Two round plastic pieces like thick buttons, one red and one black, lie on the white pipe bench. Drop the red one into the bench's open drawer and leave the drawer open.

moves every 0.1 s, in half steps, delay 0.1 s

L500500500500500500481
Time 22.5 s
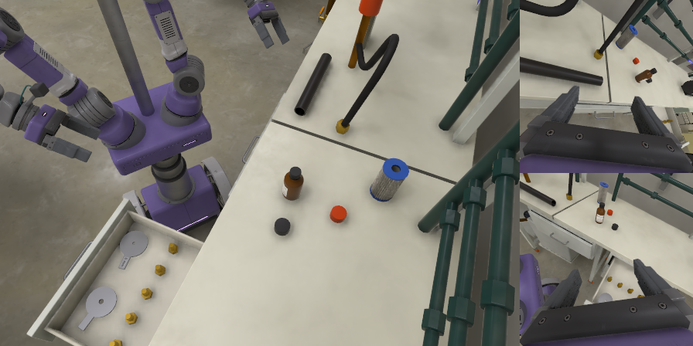C558 R407668379582557490516461409094e333646455 L521684495548556433446458427094e425641506

L507506490503504503500
L519516476507512504500
L533526456513520507500
L544536437515526510500
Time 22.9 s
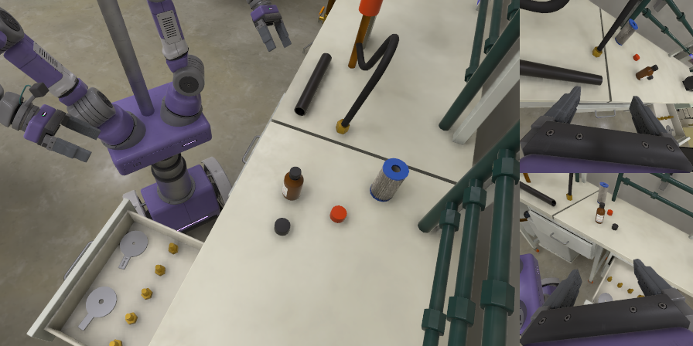C558 R407668379582557490516461409094e333646455 L526688489538563432440461430075e431640507

L550540423517530509500
L551540415518532504500
L550538408516532502500
L549534404514532500500
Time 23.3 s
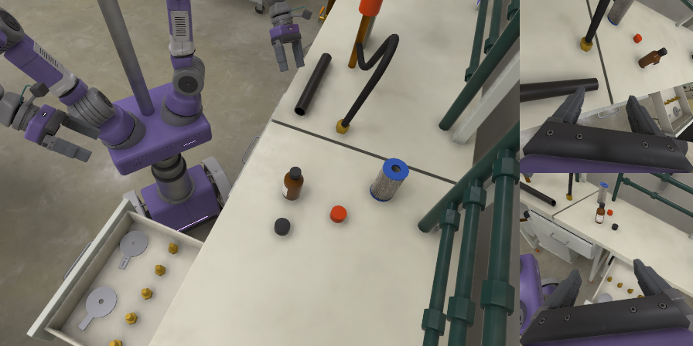C558 R407668379582557490516461409094e333646455 L537697470519572434426466442075e450639509

L546530404513528496500
L543528401510526493500
L540524398509522492500
L539522397507520493500
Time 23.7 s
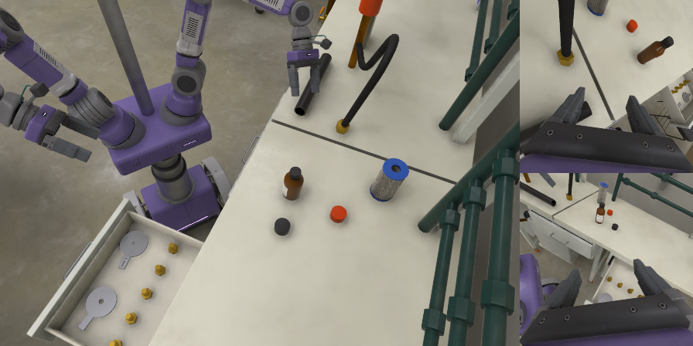C558 R407668379582557490516461409094e333646455 L547703448510577437415474455075e468642507

L539520397506516494500
L537520396504512493500
L535520393501510493500
L533518394501508493500
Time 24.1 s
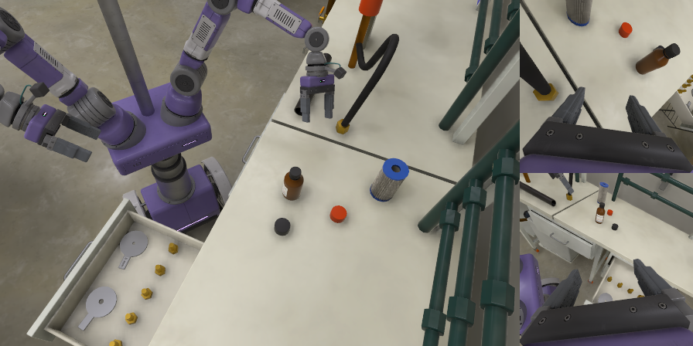C558 R407668379582557490516461409094e333646455 L553707428507578438410478462075e485649501

L532518393503506494500
L532518393503502494500
L529520393501500493500
L526520393500500492500
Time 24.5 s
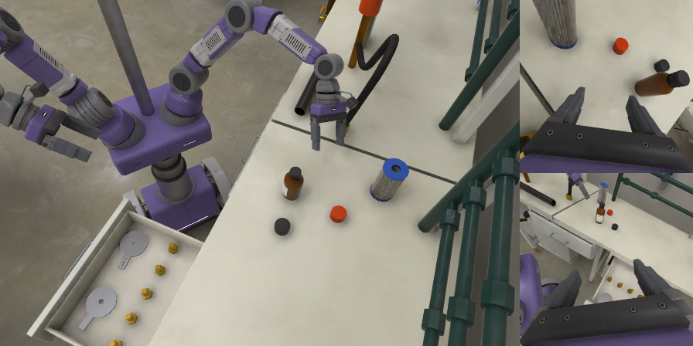C558 R407668379582557490516461409094e333646455 L560711405509579439408483465075e497658488

L522518391501498490500
L519518391504496487500
L515516395504496484500e513546417
L508514405503498483500e503544424
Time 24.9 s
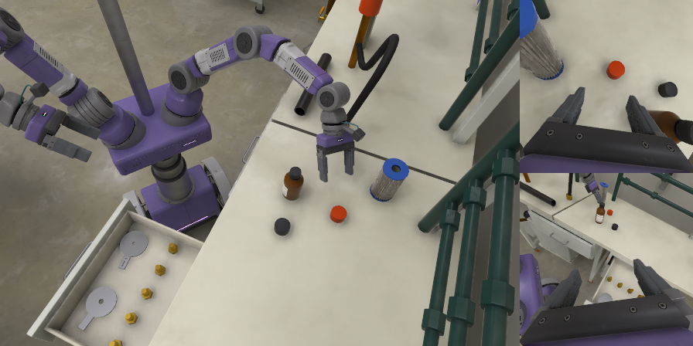C558 R407668379582557490516461409094e333645455 L564715378517579442407493463075e502669469

L505512425503498486500e495536435
L500508446503498489500
L499502470
hold
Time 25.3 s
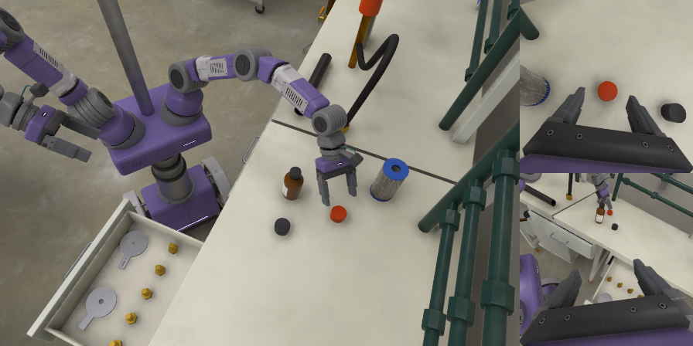C558 R407668379582557490516461409094e333646455 L563717369522579443407499462075e501675458

L503500500501500499500
hold
L500500500
hold
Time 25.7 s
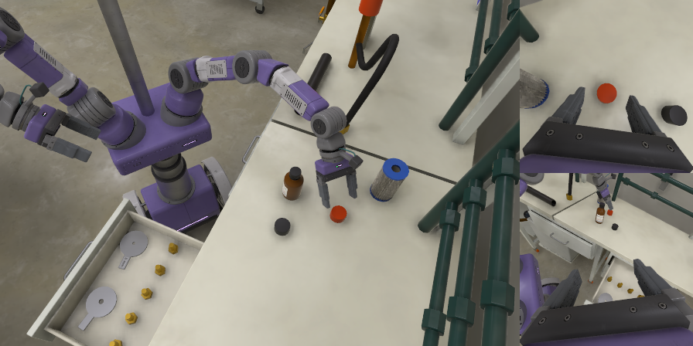C558 R407668379582557490516461409094e333646455 L564717368523579444407500462075e501675458

L501512496
L506530486
L509544477
L510548476
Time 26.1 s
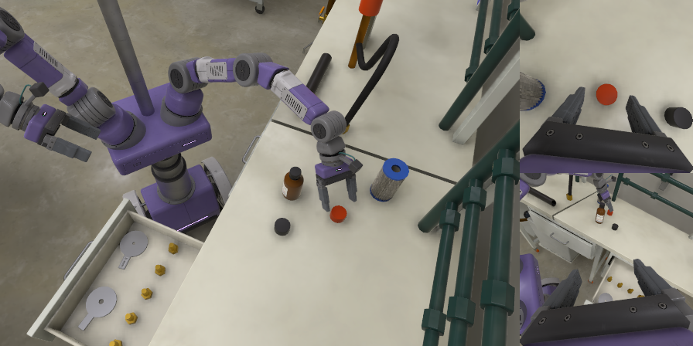C558 R407668379582557490516461409094e333646455 L565722366523579444407500462075e502679455

L507540479
L506530486
L503518492
L501508496
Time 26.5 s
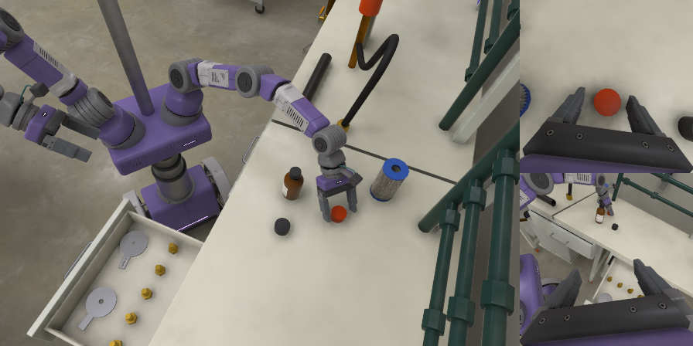C558 R407668379582557490516461409094e333646455 L566729363523579444407500463075e503684452

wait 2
L500500500500500500460
L500500500500500500460
L500500500500500500460
hold
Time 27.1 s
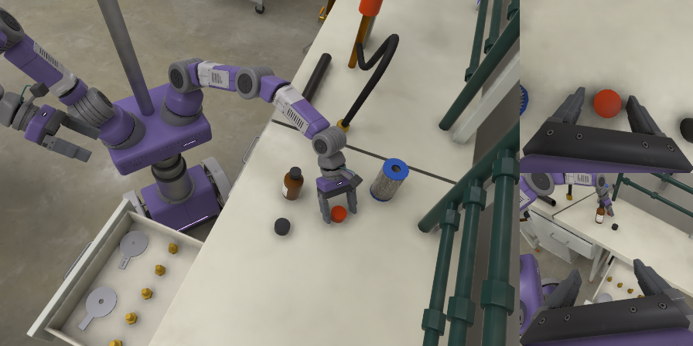C558 R407668379582557490516461409094e333646455 L566729362523579444407500463061e503684451

L500500500500500500460
L500500500500500500460
L500500500500500500460
L500500500500500500490
L500498500500500500490
L500484500499500499490
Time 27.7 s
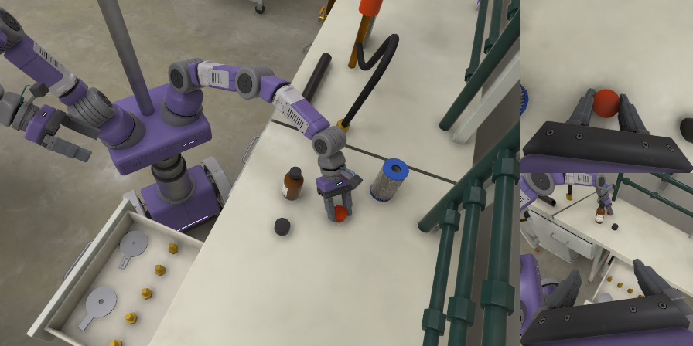C558 R407668379582557490516461409094e333646455 L566729362523579444407500462043e503684451

L499460496497502497500
L489436486496506496500
L473422476493508496500
L449426466493512496500
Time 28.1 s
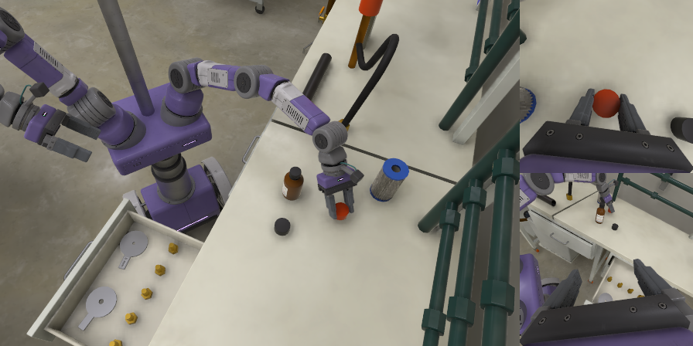C558 R407668379582557490516461409094e333646455 L563717360523577440406502466043e501682450

L424440457494516497500
L404458454497518497500
L397472456499518499500
L393484460500518500500
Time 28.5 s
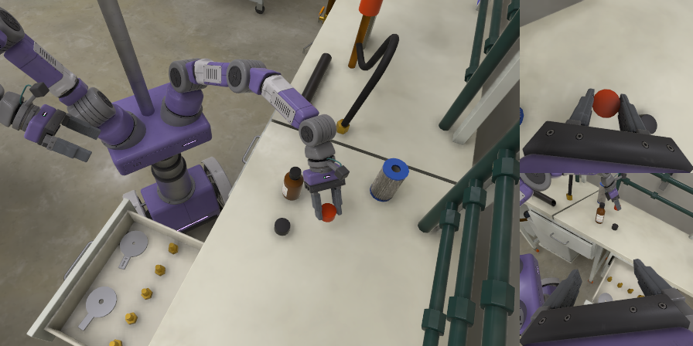C558 R407668379582557490516461409094e333646455 L544707350517575436403503478043e494673450

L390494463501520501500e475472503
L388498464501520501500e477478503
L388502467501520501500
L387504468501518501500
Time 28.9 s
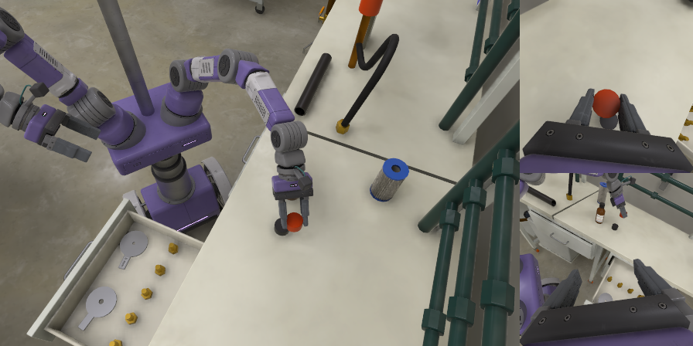C558 R407668379582557490516461409094e333646455 L524707343508575435401502490043e488668450

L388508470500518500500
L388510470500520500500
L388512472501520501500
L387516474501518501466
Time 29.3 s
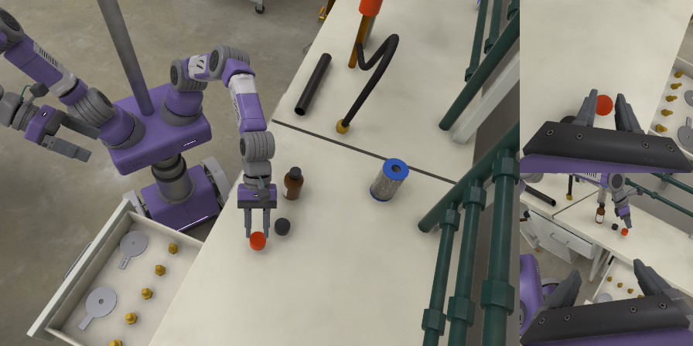C558 R407668379582557490516461409094e333646455 L499708337499576435400502505033e482665448

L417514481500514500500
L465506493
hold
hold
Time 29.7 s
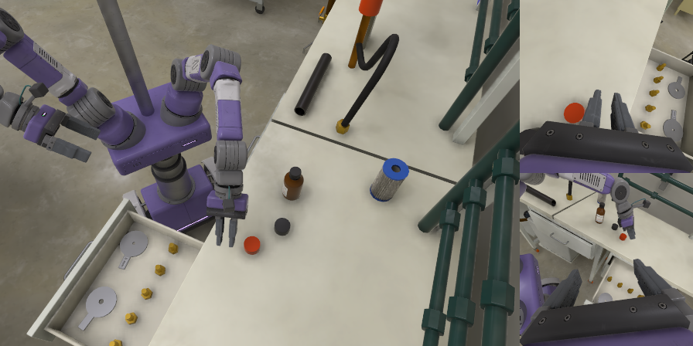C558 R407668379582557490516461409094e333646455 L485710334494576435401502512007e479664446

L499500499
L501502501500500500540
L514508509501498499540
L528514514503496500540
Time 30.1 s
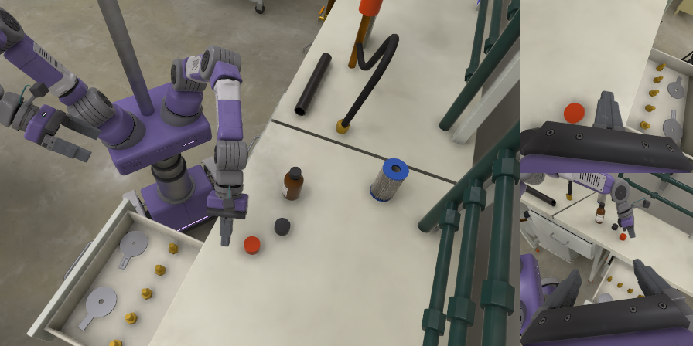C558 R407668379582557490516461409094e333646455 L486711334494576435401502512000e479664447

L535520516503496500540
L540526514503496500540
L540530514503496500540
L538532513504496501531
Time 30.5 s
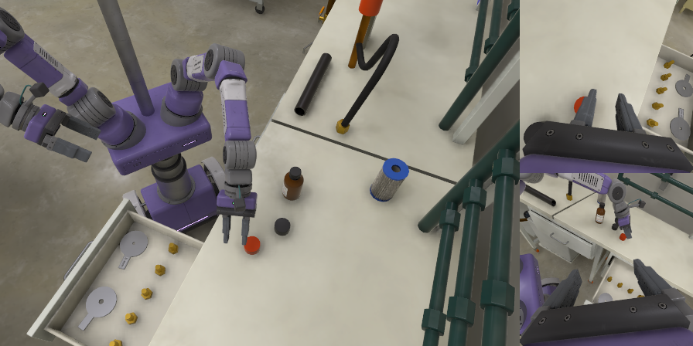C558 R407668379582557490516461409094e333646455 L493715337496577437400502509051e482665448

L534532512503496503500
L528532506501496501500
L524530502503496500500
L518530499
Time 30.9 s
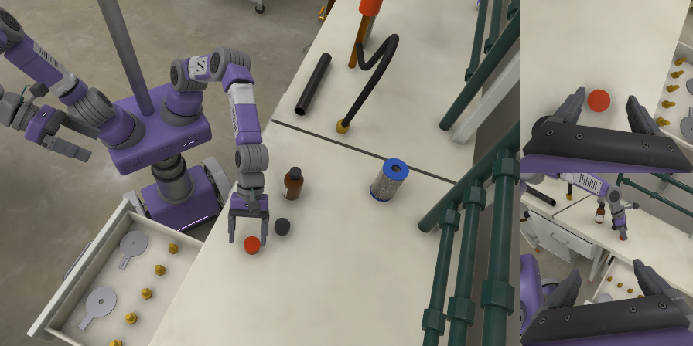C558 R407668379582557490516461409094e333646455 L501723339497579438400501506074e485667448

L513528496501498501500
L506524494
L504518493
L501512496
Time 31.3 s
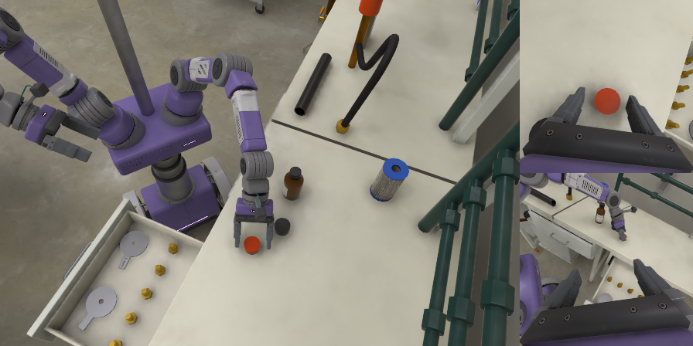C558 R407668379582557490516461409094e333646455 L503728338497579439400500505074e486670446

hold
hold
hold
L500500500501500501460
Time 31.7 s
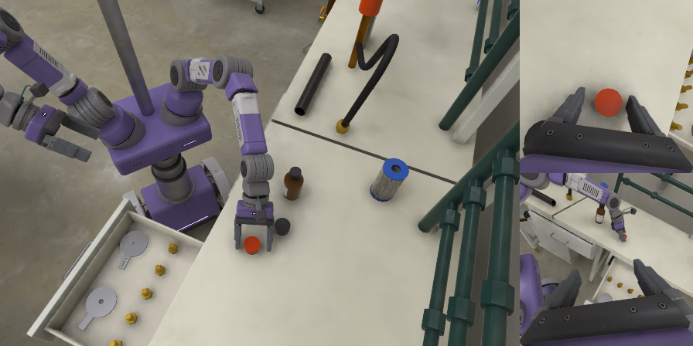C558 R407668379582557490516461409094e333646455 L503729338497579439400500505074e486670445

L501500499501500501460
L501500499500500500460
L500500500500500500460
L499500501500500500460
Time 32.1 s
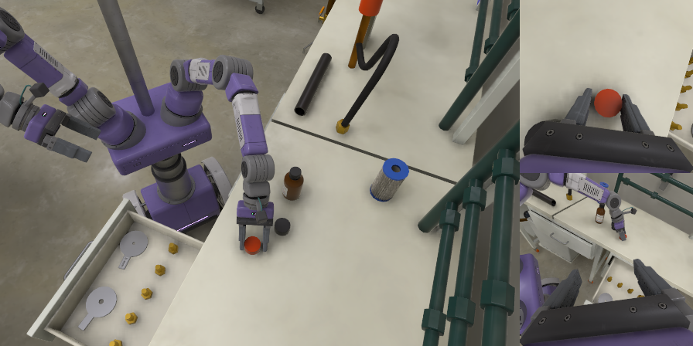C558 R407668379582557490516461409094e333646455 L503729338497579439400500505044e486671445

L500500500500500500490
L494492497499500499490
L484476496497502497490
L462464493496508499500
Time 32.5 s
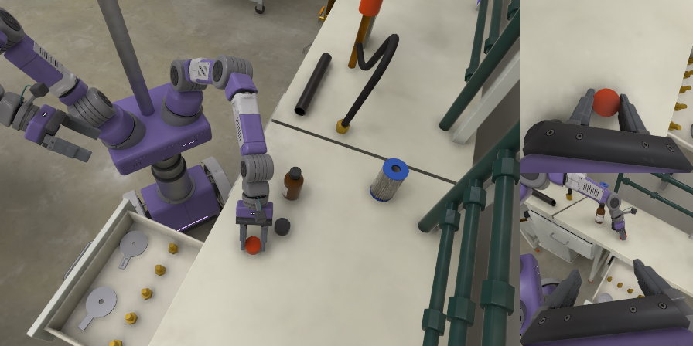C558 R407668379582557490516461409094e333646455 L501726337497578438400501506044e485670445

L434466490496512499500
L410476485496516499500
L397486484497518500500e479490493
L393494482499520501500
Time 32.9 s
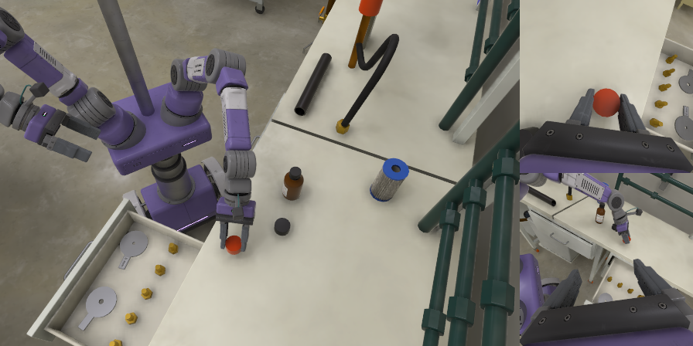C558 R407668379582557490516461409094e333646455 L484721334491577437401502517044e481666445

L393502482500520500500
L390508482500520500500
L391510484500518500500
L391514484499518501500
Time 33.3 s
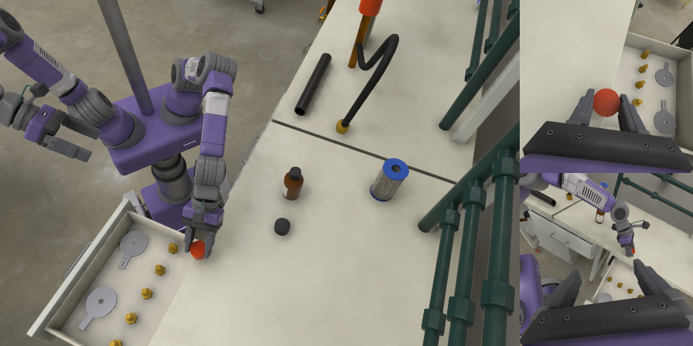C558 R407668379582557490516461409094e333646455 L460722331482577439405502531044e474666441

L394518484500516503500
L395522482500516503500
L395526482499516501500
L395532485499514501500
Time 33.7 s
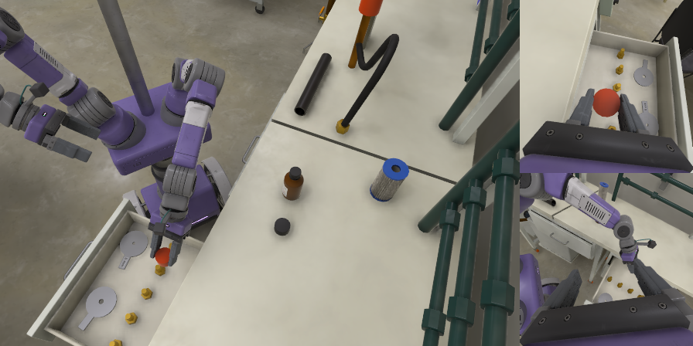C558 R407668379582557490516461409094e333646455 L437727327473577442409500542044e465669434

L398536485500514500500
L404544485500512500500e442524467
L410554485500510500500
L421560488500508500500
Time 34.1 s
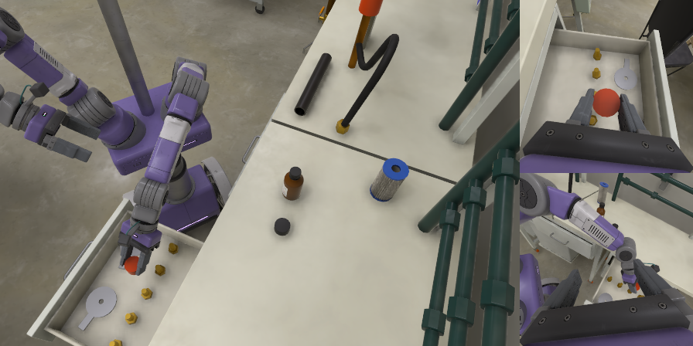C558 R407668379582557490516461409094e333646455 L416737324468577444414500550044e454675427

L441564491503506500500
L462560496504504499500
L482550498
L494532500501500499500
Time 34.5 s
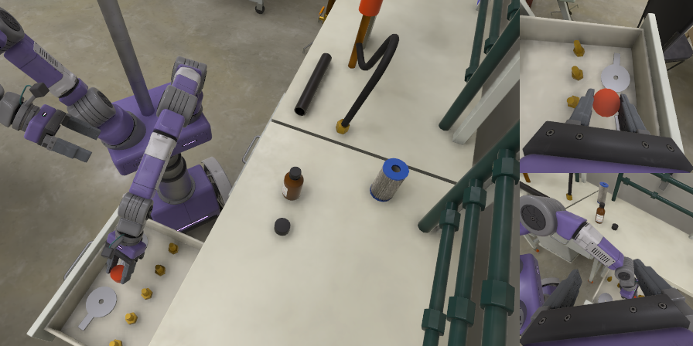C558 R407668379582557490516461409094e333646455 L407750323467578447415500553044e448682422

L500514500
hold
hold
hold
L500522500
